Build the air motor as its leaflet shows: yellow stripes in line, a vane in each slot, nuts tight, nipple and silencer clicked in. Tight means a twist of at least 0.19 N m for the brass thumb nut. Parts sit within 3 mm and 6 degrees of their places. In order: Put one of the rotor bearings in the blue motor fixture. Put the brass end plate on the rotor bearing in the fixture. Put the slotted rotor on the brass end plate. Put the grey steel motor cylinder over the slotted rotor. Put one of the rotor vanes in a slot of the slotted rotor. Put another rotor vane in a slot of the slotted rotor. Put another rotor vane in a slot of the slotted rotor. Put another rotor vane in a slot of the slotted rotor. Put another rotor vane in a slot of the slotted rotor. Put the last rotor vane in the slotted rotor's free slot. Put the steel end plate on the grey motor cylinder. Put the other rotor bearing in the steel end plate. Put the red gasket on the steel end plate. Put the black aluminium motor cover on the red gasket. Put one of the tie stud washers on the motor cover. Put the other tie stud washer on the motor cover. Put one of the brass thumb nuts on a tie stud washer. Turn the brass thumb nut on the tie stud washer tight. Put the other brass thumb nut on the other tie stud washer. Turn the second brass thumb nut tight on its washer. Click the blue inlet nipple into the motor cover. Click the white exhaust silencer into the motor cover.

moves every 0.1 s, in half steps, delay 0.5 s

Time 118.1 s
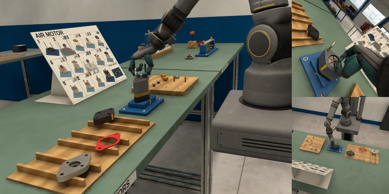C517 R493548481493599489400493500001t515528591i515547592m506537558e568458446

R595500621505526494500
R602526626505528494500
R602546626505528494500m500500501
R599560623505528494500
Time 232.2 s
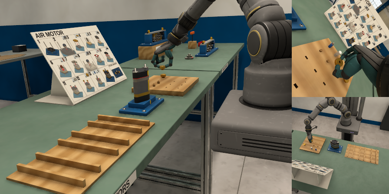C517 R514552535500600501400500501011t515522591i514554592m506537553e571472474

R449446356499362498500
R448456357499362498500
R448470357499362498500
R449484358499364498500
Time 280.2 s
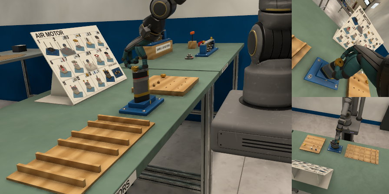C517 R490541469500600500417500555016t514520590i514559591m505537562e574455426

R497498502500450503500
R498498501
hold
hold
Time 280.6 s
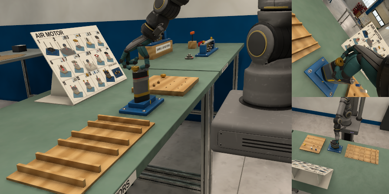C517 R491542469501600500402501518018t514518590i514561591m505537563e573455433

hold
hold
Rt501505500i501495500
hold
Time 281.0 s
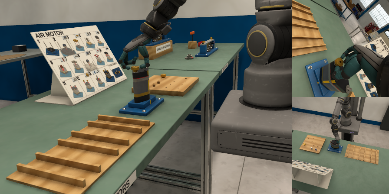C517 R490541469500600500400500491018t514518590i514561591m505537563e572455437

Ri500495500
Ri500495500
Rt500500499i500498499
Rt500508497i502491496m500500498
Rt501516493i503484491m500500497
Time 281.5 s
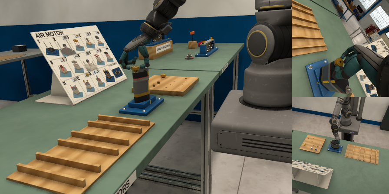C517 R490541469500600500400500491014t514521590i515558591m505537563e572455437

Rt502519491i504482489
Rt502519491i504480489m500500497
Rt502520490m500500497
hold
Ri504480488m500500497
hold
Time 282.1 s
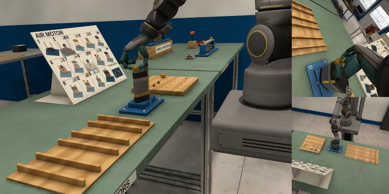C517 R490541469500600500400500491010t514523590i514555591m506537560e572455437

hold
R500502503500508500500m500500498
R500502503500520500500
R500502503500534500500
R500502503500546500500m500501498
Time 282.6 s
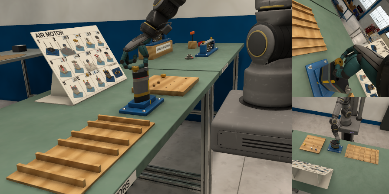C517 R490541469500600500400500491010t514523591i515555592m506537556e572455437

R501502504500550500500
R501502504500548500500
R501502504500538500500
R502500506500530500500
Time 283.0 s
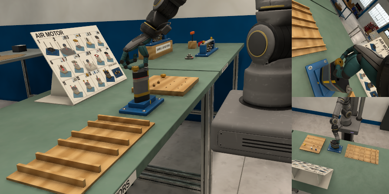C517 R490541469500600500400500499010t513523591i515555592m506537554e573455435

R500500507t509520489
hold
hold
hold
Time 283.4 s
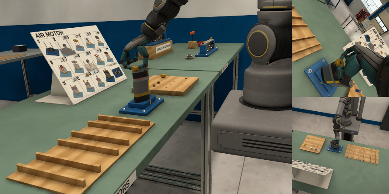C517 R490541469500600500403500525010t509523591i515555592m506538553e574455431

R500502507501504502500
hold
hold
Rt510520489
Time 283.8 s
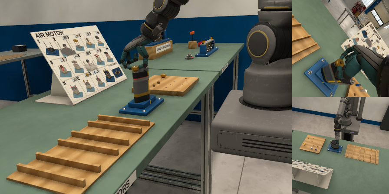C517 R490541469500600500405500530010t509523591i515555592m506538553e574455430

Rt506511495i501489495
Rt499500500i500499500
Rt500499500i500501500
Rt500498500i500502500
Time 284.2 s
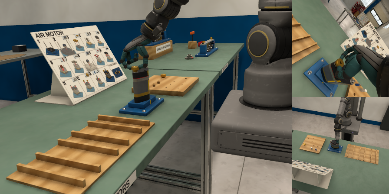C517 R490541469500600500405500530010t509523591i515555592m506538553e574454430

R501500504t500497500i500503500
Rt499497500i499503500
Rt501494500i499506500m500499504
Rt503496500m500500505
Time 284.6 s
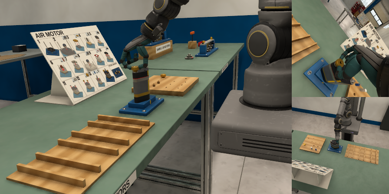C517 R490541469500600500405499531012t508522591i515556592m506538553e574455430

Rt504497500i499503500m500500505
Rt504499500m500500505
Rm500499504
Rm500499504
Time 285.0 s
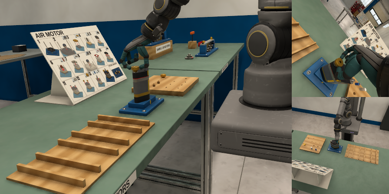C517 R490541469500600500405499532019t509518591i515561592m506537555e574455430

hold
hold
hold
hold
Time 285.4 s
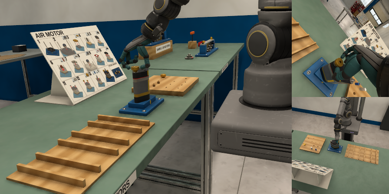C517 R490541469500600500405499532021t513516591i514562592m506537560e574454430

R501502502
R501502502499500498500
hold
R500500503
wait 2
R502472509500502500500t501499500i500501500
R507448522500504500500
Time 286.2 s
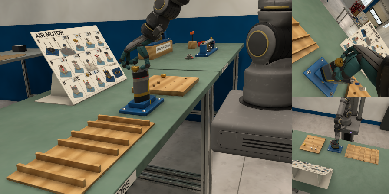C517 R490542469500600500405500532021t513516591i514562592m506536562e574454430

R519446566500508500500t500499500
R531464609500514500500
R542488646500520500500
R548506661500522500500
R549526666500522500500
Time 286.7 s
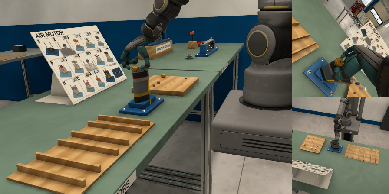C517 R491540470500600500405500532021t513515591i514563592m506536562e575454429

R549540663500522500500
R548550661502522499500
R548556661503524500500
R548558661503524500500
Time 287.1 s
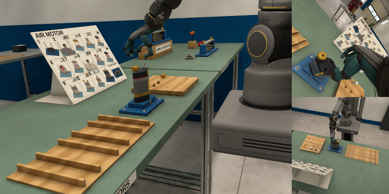C517 R495534487500600500408500539022t513515591i514563592m506536562e574455435

R547558660503522500500
R549558658500522500500
R549558658500522500500
R547558657503522500500
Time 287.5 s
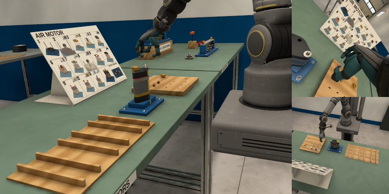C517 R504541516500600499414501552022t513515591i514563592m506536562e571459451

R543560648503522500500
R532564613503516500500
R521564574
R510548537503506500500
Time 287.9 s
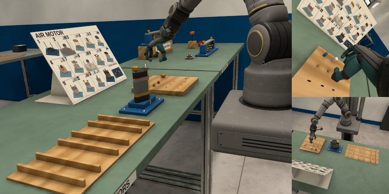C517 R511551542500600499421501562022t513515591i514563592m506536562e569468468

hold
hold
hold
hold
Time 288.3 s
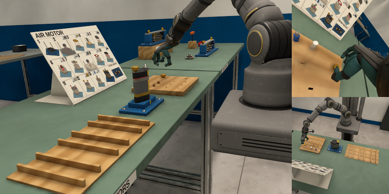C517 R517559561500600499427501569022t513515591i514563592m506536562e567481481

R497500500
hold
hold
hold
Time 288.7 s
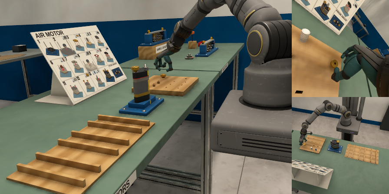C517 R518564564500600500429500570022t513515591i514563592m506536562e567484483

hold
hold
hold
R499498498
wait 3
R499520498
R499538498
R499538498498500501500
R498524501
hold
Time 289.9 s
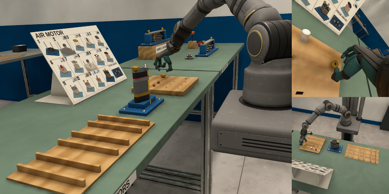C517 R518564564500600500429500570022t513515591i514563592m506536562e567484483

hold
hold
hold
Rt501506500i501494500
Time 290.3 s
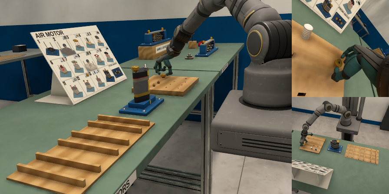C517 R517569564500600500429500570022t513515591i514563592m506536562e567486484

Rt501512500i501488500
Rt501512500i501488500
Ri501494500
Rt500497499i501498498
Rt500499498i501495497m500500498
Rt500502497i501492496m500500497
